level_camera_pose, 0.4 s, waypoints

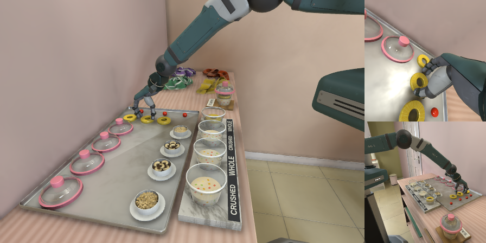R -159 349 727, 4 100 -2, -89 4 46, 52, tips 15 13 124, 24 80 125, 7 81 125. Base. Camera 375, -1 46 89, 100 2 0
R460587432504600498411504546052t500500500i500500500m500500500 B500500500

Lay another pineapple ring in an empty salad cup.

R459586432504600498411504546052i500499500
